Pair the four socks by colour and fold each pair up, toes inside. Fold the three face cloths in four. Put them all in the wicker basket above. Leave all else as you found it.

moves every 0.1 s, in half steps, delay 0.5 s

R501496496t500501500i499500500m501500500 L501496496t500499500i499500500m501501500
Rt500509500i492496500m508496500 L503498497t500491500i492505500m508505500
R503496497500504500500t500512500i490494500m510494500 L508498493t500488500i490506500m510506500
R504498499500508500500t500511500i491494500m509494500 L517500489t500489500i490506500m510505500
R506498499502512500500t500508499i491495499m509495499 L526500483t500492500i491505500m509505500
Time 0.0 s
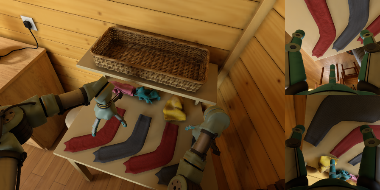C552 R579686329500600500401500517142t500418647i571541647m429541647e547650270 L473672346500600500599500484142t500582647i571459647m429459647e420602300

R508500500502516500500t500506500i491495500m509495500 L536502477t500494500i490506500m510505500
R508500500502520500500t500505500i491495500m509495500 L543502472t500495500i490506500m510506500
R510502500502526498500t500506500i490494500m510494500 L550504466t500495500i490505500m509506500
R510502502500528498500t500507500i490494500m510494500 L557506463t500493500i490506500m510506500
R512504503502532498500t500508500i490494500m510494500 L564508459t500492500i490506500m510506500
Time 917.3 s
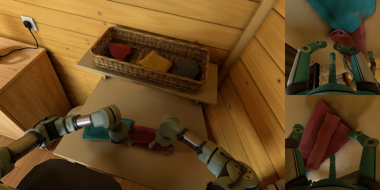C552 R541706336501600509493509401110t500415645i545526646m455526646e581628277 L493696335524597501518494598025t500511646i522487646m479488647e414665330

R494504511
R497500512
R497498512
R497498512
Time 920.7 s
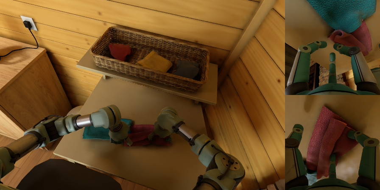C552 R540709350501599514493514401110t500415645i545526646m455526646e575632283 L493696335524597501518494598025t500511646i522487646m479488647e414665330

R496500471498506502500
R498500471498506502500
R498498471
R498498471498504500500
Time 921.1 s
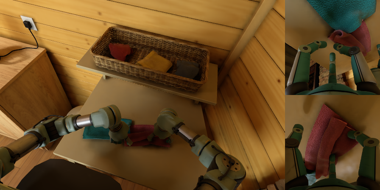C552 R540709348501599513491513401110t500415645i545525646m455526646e576632283 L493696335524597501518494598025t500511646i522487646m479488647e414665330

R498498473498504500500
R499500475
R498500479500504500500
R499500484
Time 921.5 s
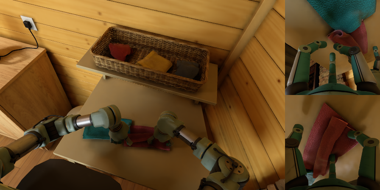C552 R540709343501599512488512401110t500415645i545525646m455526646e578631280 L493696335524597501518494598025t500511646i522487646m479488647e414665330

R499498487500502500500
R500492492
R499484494
R501474496
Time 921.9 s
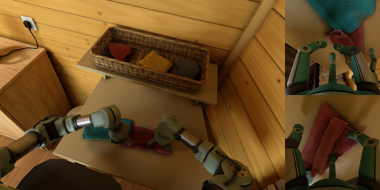C552 R540709339502599511486511402110t500415645i545525646m455526646e579631278 L493696335524597501518494598025t500511646i522487646m479488647e414665330

R500466498
R500464500
R498468500
hold
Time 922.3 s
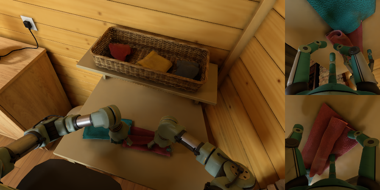C552 R540709337502599511485511402110t500415645i545525646m455526646e580631277 L493696335524597501518494598025t500511646i522487646m479488647e414665330

R498488500
hold
hold
hold
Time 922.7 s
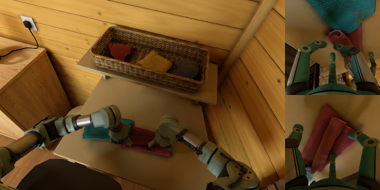C552 R541705337502599511485511402110t500415645i545526646m455526646e581628276 L493696335524597501518494598025t500511646i522487646m479488647e414665330

R500496498500504500500t500515501i492496500m507496500 L498498500500498500500t500502500i494504500m507504500
R502496498498508500500t500522501i489494500m510494500 L500500500500494502500i491506500m510506500e507504495
R506496501498516502500t500520500i489494500m510494500 L502500500499488504500i491506500m506504500e513500497
R510496502498524502500t500515500i490494500m510494500 L504502501497482505500t500492496i492505495m509505494
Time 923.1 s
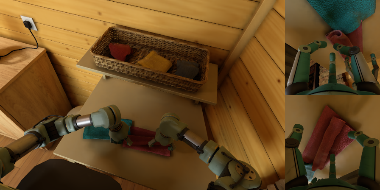C552 R541703337502599511485511402110t500415645i545526646m455526646e582627276 L493696335524597501518494598025t500511646i522487646m479488647e414665330

R516496503498532502500t500513500i490494500m510494500 L505504503496476509500t500500501i498501500m503501500
R520496504495538503500t500513500i490494500m510494500 L507506504496470511500t500496498i493504497m508504497
R522496505495542503500t500512500i490494500m510494500 L507506506495466513500t500489493i484509490m517510490
R523494505493544503500t500512500i490494500m510494500 L509506504495464513500t500503501i501499502m498499502
R523494505493546503500t500512500i490494500m510494500 L509506506495462513500
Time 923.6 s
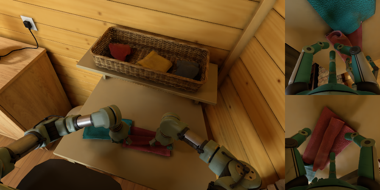C552 R541702337502599510481510402083t500435647i536521646m463521646e582627277 L493697335523597502515495599015t500513646i514492646m486492647e415665329

R523492505493546503500t500512500i490494500m511494500 L509508506495462515500m495497503
R522494505495546503500t500512500i495498500m505497500 L509506506495464513500
R522494503495544503500t500512500i495498500m505497500 L509506504495466513500e535484501
R520496502495540503500t500512500 L507504504496470511500
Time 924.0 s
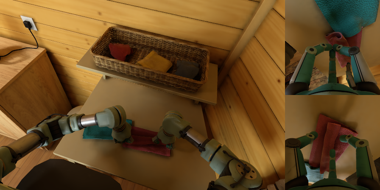C552 R544702338502600507462508408055t500452647i525514647m475515647e582626277 L495698336517599502500498600000t500508644i507496643m494496643e419663331

R518494502498534502500t500512500 L505504503498474510500
R512494503498524502500t500512500 L503502503498480508500
R506494501498516500500t500504498i494496497m506496497 L502502502499486506500
R502496500498510500500t500512494i483490489m518490489
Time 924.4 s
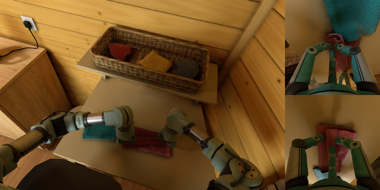C552 R549702339502600503439504421028t500467647i514508647m486508647e582624277 L496700337508600502479500598010t500513646i511494647m489494646e424659332

Rt500503499i498498498m503498498
R498498498500502500500t500510497i491495494m509495494
Rt500509497i488495493m512495493
Rt500514492i482491487m518491487
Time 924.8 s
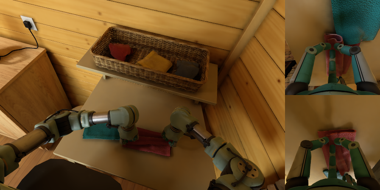C552 R552702339500600501424501435014t500482647i511507647m488507647e582624277 L498701338502600501463500593010t500513646i511493647m489494647e428656333

Rt500496502i506505503m494505503
R498496500t500496503 Li511494500m499500500
Rt500496503i506504503m493504503
Rm496502502 Li511494500
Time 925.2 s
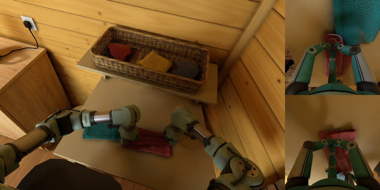C552 R553701339500600500421500439000t500489644i506502644m494502644e582623278 L498701338500600500460500592010t500513646i511493647m489494647e429656333

hold
hold
Rm501500500
Ri500501500
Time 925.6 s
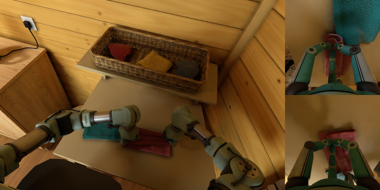C552 R553702339500600500421500438004t500489645i509504645m491504645e582623278 L498701338500600500460500592012t500513646i513492647m489494647e429656333

hold
hold
hold
Ri511506500
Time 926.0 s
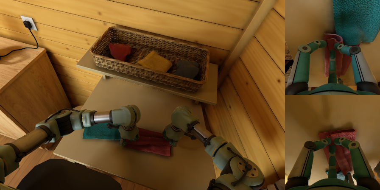C552 R553701339500600500421500438011t500487647i512506646m488506647e582623278 L498701338500600500460500592020t500513646i524486647m488494647e429656333

hold
Ri512507500
Ri509505501
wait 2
Ri502501500
hold
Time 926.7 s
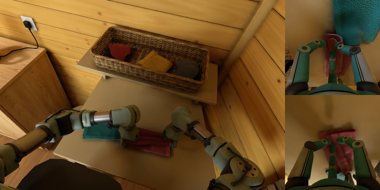C552 R553701339500600500421500438017t500487647i520512646m489506647e582623278 L498701338500600500460500592020t500513646i524486647m488494647e429656333

hold
R497500497500498500500 L497500497500508500500
R494502499500494500500 L497504497500518500500
R492508498500490500500 L499510496500532500500
R490512498500488500500 L499514496500540500500
R492516498500488500500 L499516496500540500500
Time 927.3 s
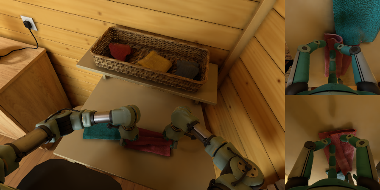C552 R553701339500600500421500438023t500487647i528516647m489506647e582623278 L498701338500600500460500592020t500513646i524486647m488494647e429656333

R492516498500490500500 L497518495500532500500
R494516499 L498516498500520498500
R497514497 L498516498
R498514498 L498514498
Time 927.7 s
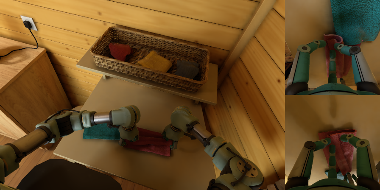C552 R552702339500600500423500436023t500487647i528516647m489506647e582624278 L498702338500600500468500595020t500513646i524486647m488494647e429657332

R498514498 L497514497e505516485
R498512500 L498510500
R498508500 L498508500
hold
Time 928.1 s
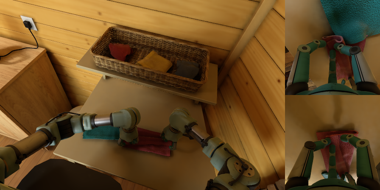C552 R551705339500600500427500432023t500487647i528516647m489506647e581626278 L498705338500600500487500599020t500513646i524486647m488494647e429659330

hold
hold
Ri492495500
Ri491495502
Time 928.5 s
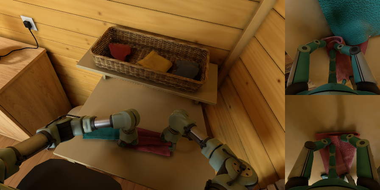C552 R551708339500600500427500432023t500487647i528516647m489506647e580628278 L498708338501600500489500599020t500513646i524486647m488494647e429662328

Ri491495502
Ri490494501
Ri487493498
Ri488493497
hold
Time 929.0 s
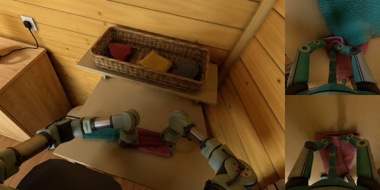C552 R551709339500600500427500432022t500487647i527515647m489506647e580628278 L498709338501600500489500599020t500513646i524486647m488494646e429662328

hold
hold
Li491505501
Rm500501500
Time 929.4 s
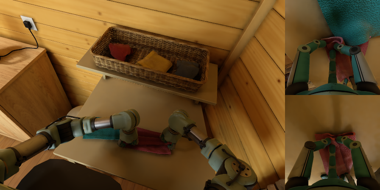C552 R551709339500600500427500432014t500487647i516509649m489506647e580628278 L498709338501600500489500599020t500513646i524486647m488494646e429662328

Li491505501
Li488507499
hold
hold
hold
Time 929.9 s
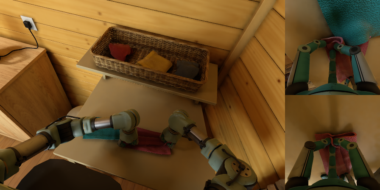C552 R551709339500600500427500432009t500487647i509506647m489506647e580628278 L498709338501600500489500599019t500513646i523487647m488494646e429662328

hold
hold
Rt500506500i494496499m504498500 Lt500496500i493504499m504502500
hold
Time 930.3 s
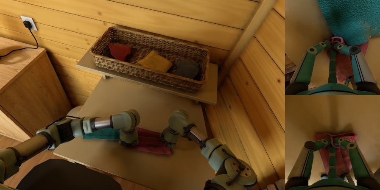C552 R551709339500600500427500432009t500487647i509506647m489506646e580628278 L498709338501600500489500599010t500513646i511494648m488494646e429662328

Rt500506499i493496499m505498500 Lt500495500i493504498m505502500
Rt500508499i498498498m506498500 Lt500495500i496502498m506503499
Rm506497499 Lt500498500m507503499
Rt500502499m507497499 Lt500497499i494504497m504502498
Rt500509495i488492493m510494494 Lt500484491i477514484m520511486
Rt500522486i471482479m526485480 Lt500472481i463521467m534519470
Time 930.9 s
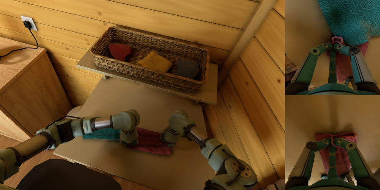C552 R551709339500600500427500432006t500489648i509506649m490505647e580628278 L498709338501600500489500599006t500511647i508496649m488494647e429662328

Rt500533476i460476461m537479462 Lt500465472i456525451m540522457
Rt500536472i457475454m540478456 Lt500469475i460523454m535520462
Rm539480458
R497498497t500534472
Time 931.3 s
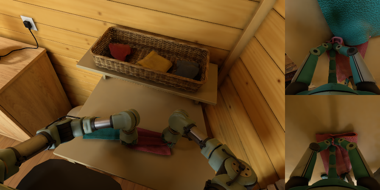C552 R551709339500600500427500432003t500492648i510507649m492504649e580628278 L498709338501600500489500599005t500510648i508495649m490494649e429662328

Li460524454
hold
hold
hold
R496494499 L496494499t500474480i464521462m532518469
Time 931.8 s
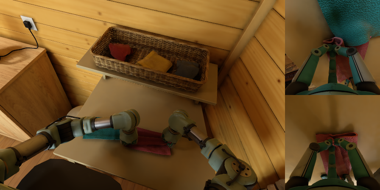C552 R551709339500600500427500432000t500494647i508506648m494501646e580628278 L498709338501600500489500599000t500506645i504497647m495498645e429662328

R497488497 L498490500t500495493i486509485m511506489
R497482497 L498482500t500520500i517491498m483489501
R497476497 L498478500t500526501i528484499m472483502
R495470497 L498474500t500527503i527484502
R493464494 L498470500m484490502
R491458492 L498468500
R490454492 L500468500t500503500
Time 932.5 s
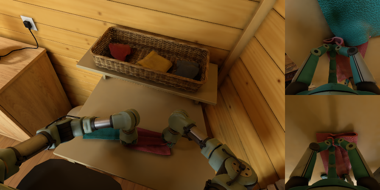C552 R551708339500600500427500432000t500494647i508506648m494501646e580628278 L498708338501600500488500599000t500508644i505498646m494498643e429662328

R488454489e506470501 L500472502
R488454489 L500478502
R486456489 L498486500
R484456488
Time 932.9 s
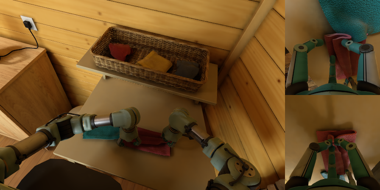C552 R551704339500600500427500432000t500494647i508506648m494501646e581625278 L498704338501600500488500599056t500536646i531482647m468482646e429660330

R482458488
R484458488
R486466489
R488472491
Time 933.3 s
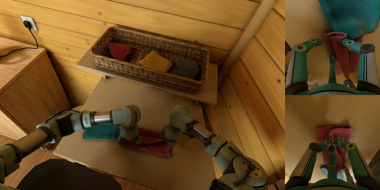C552 R549697337500600500427500432000t500494647i508506648m494501646e583621277 L498701338501600500489500599060t500538646i533481647m468481647e430656332

hold
hold
hold
hold
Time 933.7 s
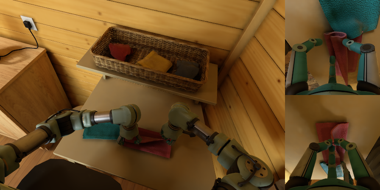C552 R547690335500600500427500432000t500494647i508506648m494501646e583617277 L498700338501600500489500599060t500538646i533481647m468481647e430656332

R498496498 L498496498502498498500
L500494498503494497500
R500494498 L501492496506486491500
R501494496 L503490497509480488500
R501492496 L503490495514474483500e484524488
R501492494 L505490495514472481500
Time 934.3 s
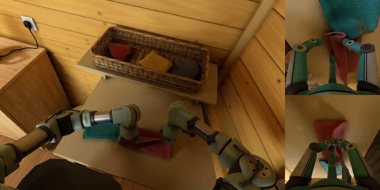C552 R546688335500600500427500432000t500494647i508506648m494501646e584615277 L498700338501600500489500599060t500538646i533481647m468481647e430656332

R501492494 L508492493514470481500
R503492495 L507492495514470481500
R503492495 L508496493514472481500
R503492495 L506498493514472481500
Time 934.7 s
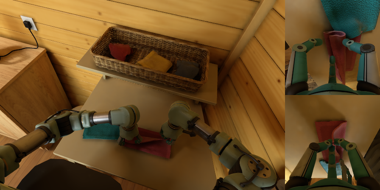C552 R546687335500600500427500432000t500494647i508506648m494501646e584614277 L499699338504600503482498598060t500538646i533481647m468481647e428657332

R503492495 L505500495514472481500
R503492495 L507502495514470481500
R503492495 L507502495514470481500
R501492494 L508502493512472482500
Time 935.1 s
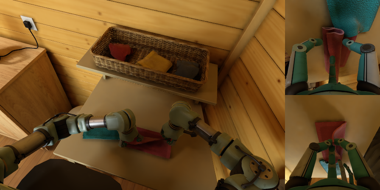C552 R547687334500600500427500432000t500494647i508506648m494501646e584614276 L501698338513598513466493594060t500538646i533481647m468481647e426661330

L505500495509478486500
L503500495508486490500
R498496498 L500498498505492495500
L498498498
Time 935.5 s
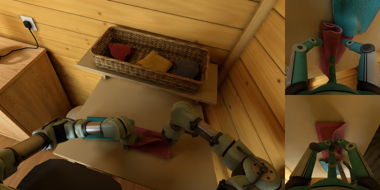C552 R548686333500600500427500432000t500494647i508506648m494501646e585613275 L502699338521595524450490586060t500538646i533481647m468481647e424665327

hold
hold
Lm490495500
Lm481489500
